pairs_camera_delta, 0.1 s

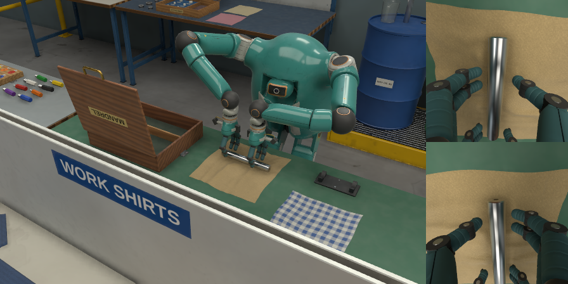R 69 33 1672, 1 83 55, 55 -47 69, 44, tips 0 -31 145, 12 30 147, -12 30 147. L 175 73 1611, 2 83 56, -55 48 -69, 45, tips 0 32 146, 12 -31 147, -12 -30 147. Base. Camera 983, -2 -83 -56

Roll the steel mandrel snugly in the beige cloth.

R: position x=+1 y=-20 z=-10 grip=-1 thumb thumb_x=+0 thumb_y=+0 thumb_z=+0 index index_x=+0 index_y=+0 index_z=+0 middle middle_x=+0 middle_y=+0 middle_z=+0 | L: position x=+4 y=-21 z=-10 grip=-3 thumb thumb_x=+0 thumb_y=-2 thumb_z=+0 index index_x=+0 index_y=+2 index_z=+0 middle middle_x=+0 middle_y=+0 middle_z=+0 | base forward=+0 left=+0 turn_left=+0.0
